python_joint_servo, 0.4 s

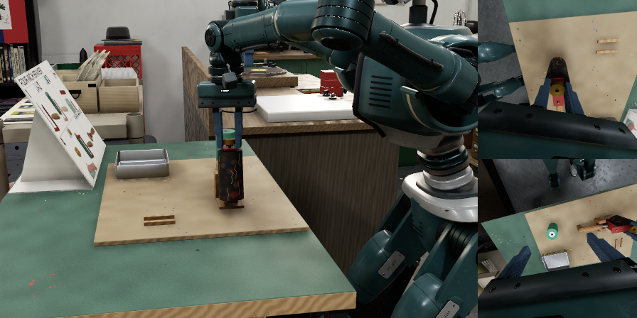R joints 111 41 -72 104 -65 115 -108, 382 -168 291, 0 0 -100, 0 100 0, 110. L joints 118 25 -110 94 -64 82 137, 454 86 150, -3 1 -100, 96 -28 -3, 26. Torso joints 355. Base. Camera 606 1238 427, -14 -96 -26, -99 15 -1
right.servo_j([1.934, 0.709, -1.261, 1.815, -1.133, 2.009, -1.892])
right.gripper.move(0.110)
left.servo_j([2.052, 0.428, -1.926, 1.648, -1.122, 1.433, 2.390])
left.gripper.move(0.026)
torso.move(0.355)
base.move(0.000, 0.000, 0.000)

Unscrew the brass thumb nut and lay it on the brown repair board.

right.servo_j([1.933, 0.713, -1.261, 1.817, -1.133, 2.009, -1.894])
left.servo_j([2.038, 0.427, -1.914, 1.646, -1.114, 1.406, 2.402])
left.gripper.move(0.016)
base.move(0.000, 0.000, 0.001)
